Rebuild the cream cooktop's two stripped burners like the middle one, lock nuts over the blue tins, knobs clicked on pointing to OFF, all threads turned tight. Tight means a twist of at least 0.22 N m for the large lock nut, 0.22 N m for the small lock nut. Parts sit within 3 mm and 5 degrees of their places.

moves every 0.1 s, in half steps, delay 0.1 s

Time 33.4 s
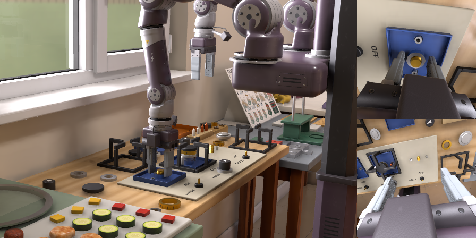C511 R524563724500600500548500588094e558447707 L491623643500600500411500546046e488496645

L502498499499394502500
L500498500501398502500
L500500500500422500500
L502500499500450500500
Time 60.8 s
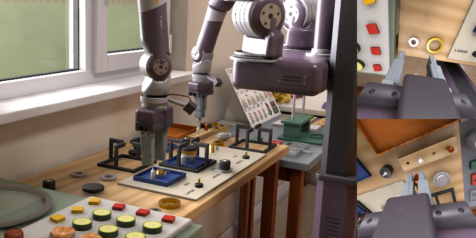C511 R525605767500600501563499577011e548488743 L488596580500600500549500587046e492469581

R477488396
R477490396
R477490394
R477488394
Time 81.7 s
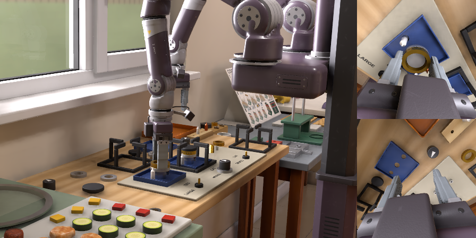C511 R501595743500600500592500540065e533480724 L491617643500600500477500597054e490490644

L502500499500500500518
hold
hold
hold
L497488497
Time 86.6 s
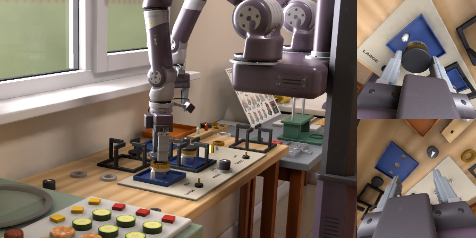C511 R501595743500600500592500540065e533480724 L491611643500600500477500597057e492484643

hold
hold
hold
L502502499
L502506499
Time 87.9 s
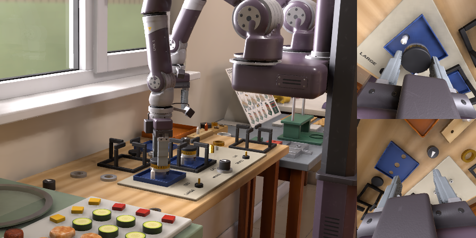C511 R501595743500600500592500540065e533480724 L491614643500600500477500597057e491487643

hold
hold
L502496499500502500500
L497480505500504500500
L489464513500506500500
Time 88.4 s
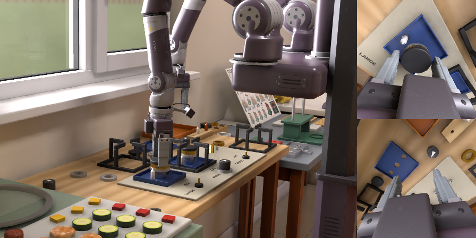C511 R501595743500600500592500540065e533480724 L491615643500600500478500598067e491487643

L479466529500514500500
L470476540500520500500
L465482547500522500500
L465484547500522500500
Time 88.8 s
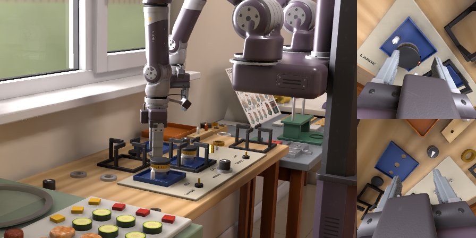C511 R501595743500600500592500540065e533480724 L486608649500600500487500599067e493481645

L467486545500522500500
L463488548500524500500
L458490557500528500500
L450492566500532500500
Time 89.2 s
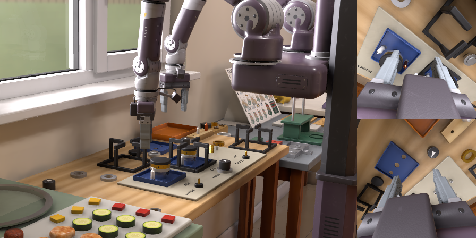C511 R501595743500600500592500540065e533480724 L479605659500600500505500600067e494481648

L448496568500532500500
L448500568502532499500
L448504568502534501500
L451506563502532501500
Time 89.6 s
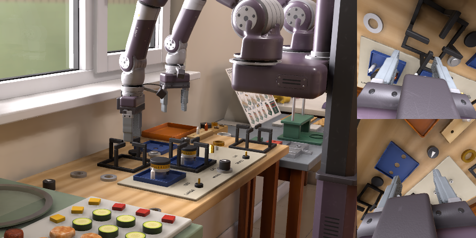C511 R501595743500600500592500540065e533480724 L467605674501600499528501596067e493486653

L457508555501528502500
L470508540501520502500
L486504518
L497500505502502501500
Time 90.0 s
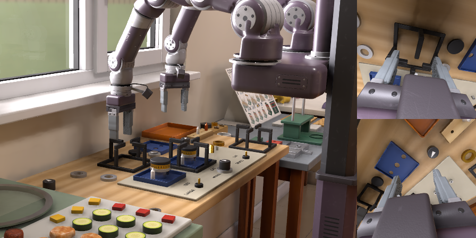C511 R501595743500600500592500540065e533479724 L458606686500600499547501588067e492495657

hold
hold
L501498498500500500500
hold
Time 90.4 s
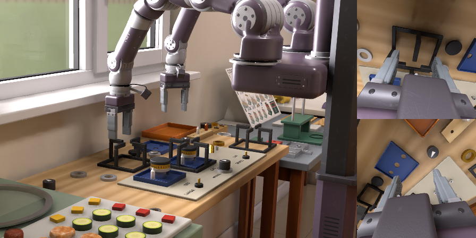C511 R501595743500600500592500540065e533479724 L458607687500600500548500588067e492496657

L499514498
L499534496
L501530496
hold
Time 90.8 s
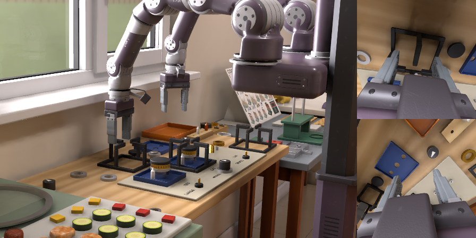C511 R501595743500600500592500540065e533479724 L458611687500600499548500587067e492500658

hold
L503498497
L503498497500500500460
L501498498500500500460
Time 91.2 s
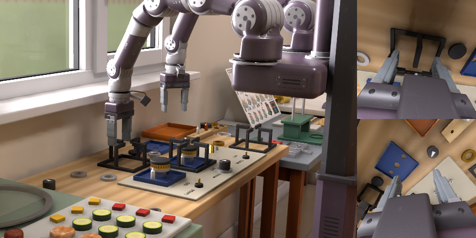C511 R501595743500600500592500540065e533479724 L458612687500600500548500587066e492501658

L500498500500500500460
L502498499500500500473
hold
hold
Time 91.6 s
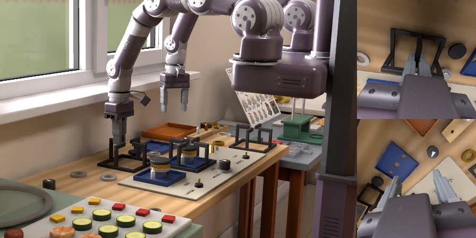C511 R501595743500600500592500540065e533479724 L458612687500600500548500587010e492501658

L501496498
L505476495
L507448490
L521428469
L537420446
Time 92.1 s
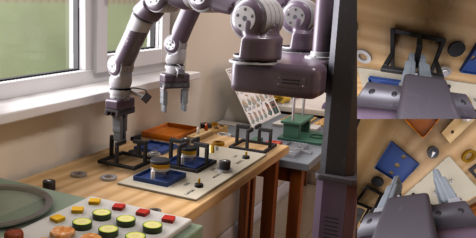C511 R501595743500600500592500540065e533479724 L458608686499600500548500587010e492496657

L548422433
L549426428
L548434426
L549444428
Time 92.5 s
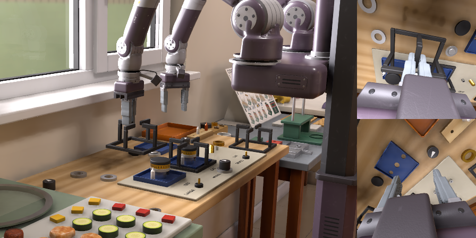C511 R501595743500600500592500540065e533479724 L467592673499600500549500587010e496475650

L552474425
L553508421
L549542428
L540562443
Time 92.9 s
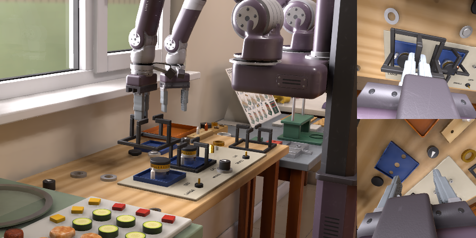C511 R501595743500600500592500540065e533480724 L477588657499600500549500587010e500466642

L530568458
L522562469
L516538481
L508512492
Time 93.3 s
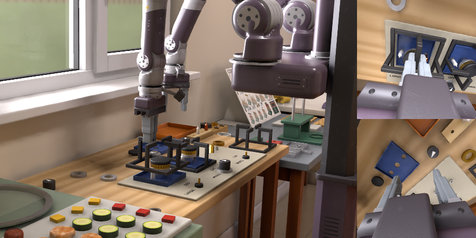C511 R501595743500600500592500540065e533480724 L483603648499600500549500587010e494476641

hold
hold
hold
hold
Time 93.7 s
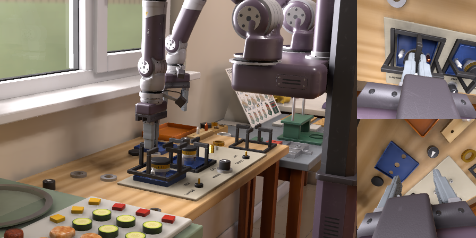C511 R501595743500600500592500540065e533479724 L484605647499600500548500587010e494478641

hold
L503496497499500498500
hold
hold
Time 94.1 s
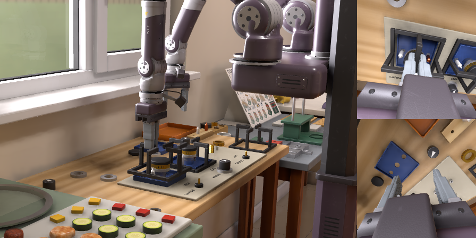C511 R501595743500600500592500540065e533480724 L484605647500600500548500587010e493478641

L504500499
L504504501
L504510501
L502516499
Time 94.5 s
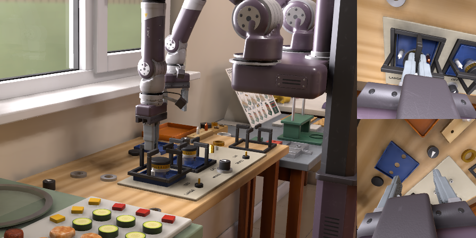C511 R501595743500600500592500540065e533480724 L484606647500600500548500587010e493479641

Re496502501 L503518497e500524500
Re494502502 L503512497e505520496
L504504499
hold
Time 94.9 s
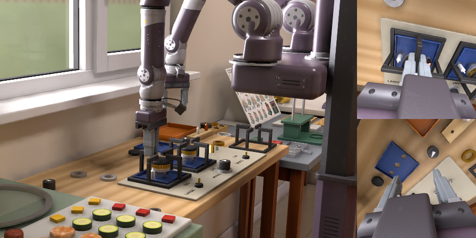C511 R501595743500600500592500540065e533479724 L484610647500600500548500588010e492484641

hold
hold
L501500498500500500510
L501500498500500500508
hold
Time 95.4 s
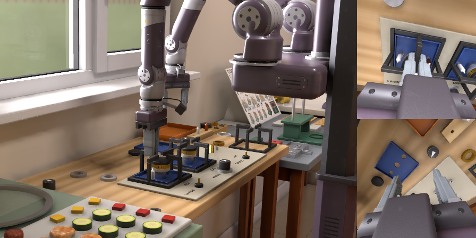C511 R501595743500600500592500540065e533479724 L484610647500600500548500587015e492484642

hold
L502496499
L500476500
Re502502499 L491458498e499462496
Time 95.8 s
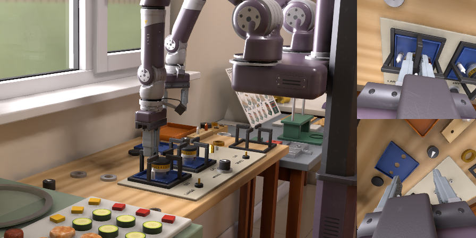C511 R501595743500600500592500540065e533479724 L484610647500600500548500587018e492484642

L467460495e492468486
L442476493
L424504494
L417530494
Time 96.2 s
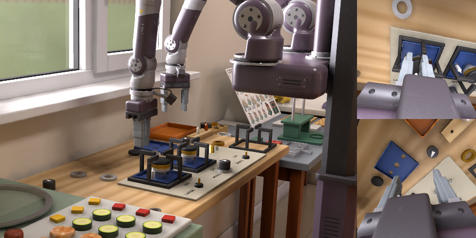C511 R501595743500600500592500540065e533480724 L475603646500600500548500587018e491478638

L423552492
L431562492
L444558493
L455546496
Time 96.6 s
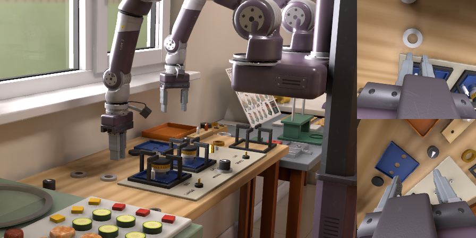C511 R501595743500600500592500540065e533479724 L458615645501600500548500587018e483490635

L477526498
L493508498
hold
hold
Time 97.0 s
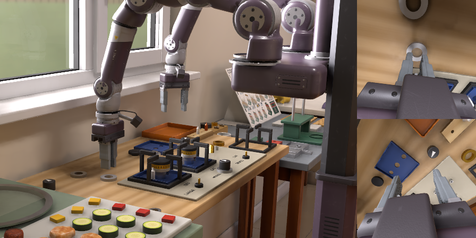C511 R501595743500600500592500540065e533479724 L454619644501600500548500587018e480498634

L502498501501500502540
L502500501501500502540
L502500499500500500540
L504498499500500500511
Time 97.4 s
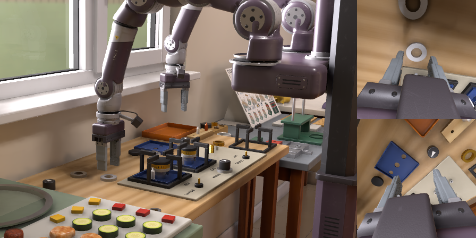C511 R501595743500600500592500540065e533479724 L454620644500600500548500588058e480498634

hold
L502498499
L502500499
L502516499
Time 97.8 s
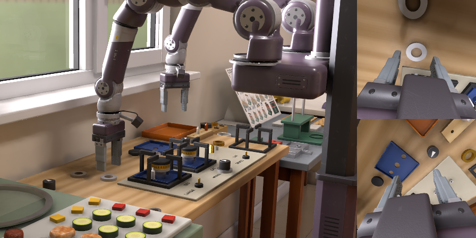C511 R501595743500600500592500540065e533479724 L454620644500600500548500588062e480498634

L502532499
L500536500
L500532500
L502520499
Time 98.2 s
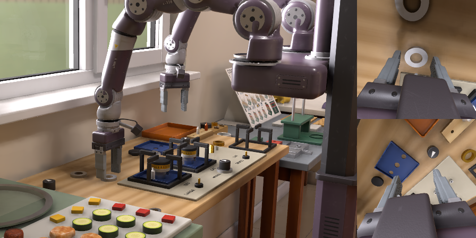C511 R501595743500600500592500540065e533479724 L454626645500600500548500588062e480504634

hold
hold
hold
hold
hold
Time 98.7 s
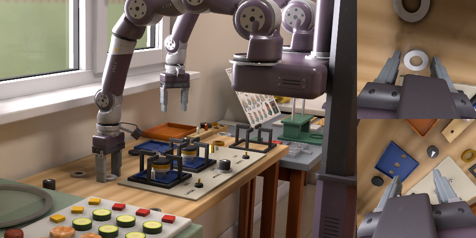C511 R501595743500600500592500540065e533479724 L454628645500600500548500588062e479506634

L500496500
hold
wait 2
L502498499500500500460
L502498499500500500460
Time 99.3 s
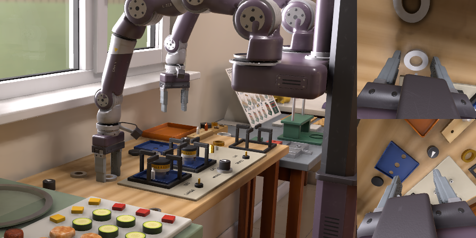C511 R501595743500600500592500540065e533479724 L454628645500600500548500588062e479506634

L502498499500500500460
L502498499500500500490
L502482499500500500490
L504452499500500500490
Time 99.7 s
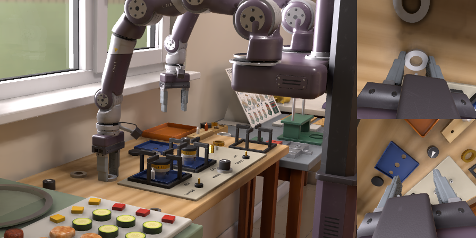C511 R501595743500600500592500540065e533479724 L454628645500600500548500588043e479506634

L515428496
L537420490
L554418487500502500500
L566420484499504498500
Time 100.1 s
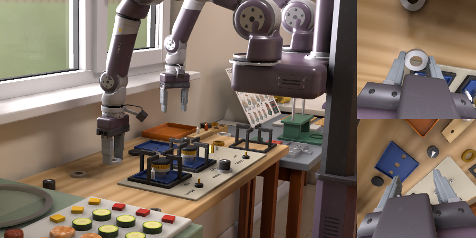C511 R501595743500600500592500540065e533479724 L458613643499600500548500587043e482493634

L574428482
L581440479499504498500
L589456477499504498500
L597474475499504498500
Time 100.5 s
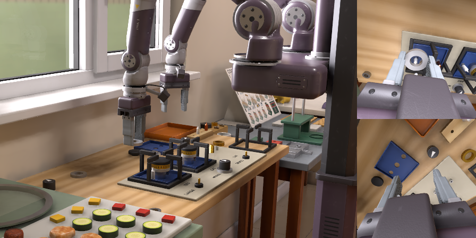C511 R501595743500600500592500540065e533480724 L474599639499600500551500586043e490475632

Re502502499 L603488475499504498500e519478509
L605496473499504498500
L603500474499506498500
L599502475
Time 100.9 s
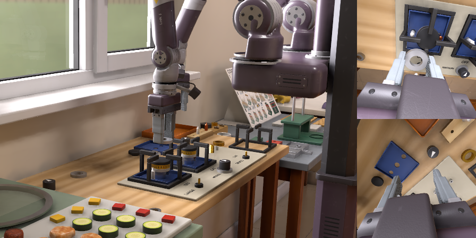C511 R501595743500600500592500540065e533480724 L496597634500600500553500585043e495469634

L583516479500504500500
L562542483
L544566488
L535584490500502500500
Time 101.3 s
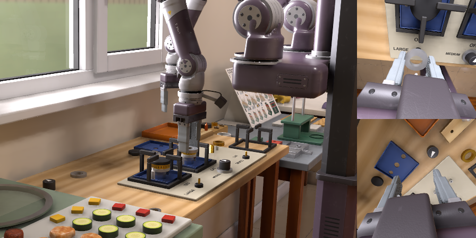C511 R501595743500600500592500540065e533480724 L511603630500600500556500583043e497476638

L531586491
L527576492
L519550495
L510520497
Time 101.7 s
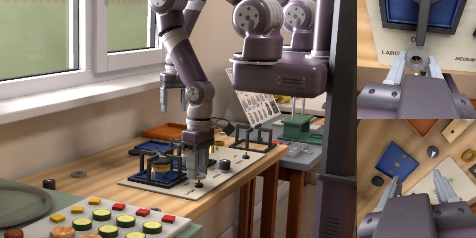C511 R501595743500600500592500540065e533480724 L517621628500600499556501583043e495498643

L504502499
hold
hold
L499502498
L501508498
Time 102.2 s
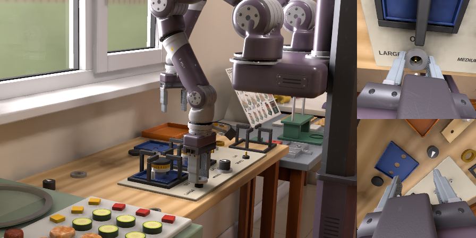C511 R501595743500600500592500540065e533480724 L518622628500600500556500583043e495502644

L501516498
L503520497
L502514499
hold
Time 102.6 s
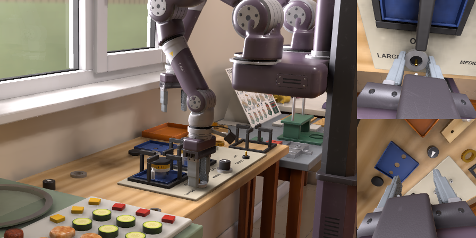C511 R501595743500600500592500540065e533480724 L518626628500600500556500583043e495505644

hold
L502500499500500500514
hold
hold
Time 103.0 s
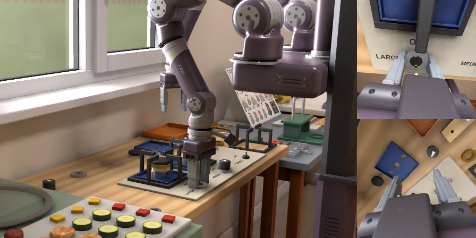C511 R501595743500600500592500540065e533480724 L518626628500600500556500583057e495506644

hold
L499494498
L493468498
L485440498
L468424496
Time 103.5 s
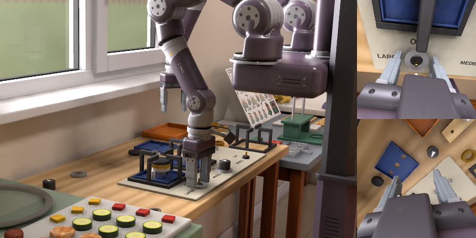C511 R501595743500600500592500540065e533480724 L517624628500600500556500583057e494503643

L448418494
L440424492
L433438492
L419462491
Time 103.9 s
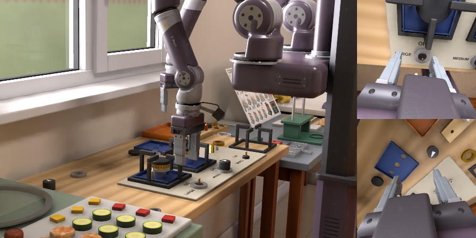C511 R501595743500600500592500540065e533480724 L507607627500600500556500583057e492482634

L404484491
L398496491500494500500
L395500490500484500500
L395508490500468500500
